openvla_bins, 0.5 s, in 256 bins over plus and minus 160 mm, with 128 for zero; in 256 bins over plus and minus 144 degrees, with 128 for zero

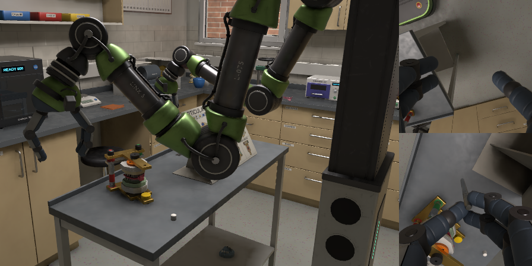R -128 -69 1401, -1 95 30, 100 1 0, 0, tips 0 -6 145, 12 11 147, -12 4 145. L -284 37 740, -2 96 29, -84 14 -52, 60, tips 0 39 145, 12 -38 146, -12 -38 147. Base. Camera 590, 2 -96 -29

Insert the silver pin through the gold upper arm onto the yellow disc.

111 136 36 128 115 124 0 128 127 128 128 128 127 128 128 128 128 128 128 128 128 128 122 128 128 128 128 128 128 128 128 128 128 128 128
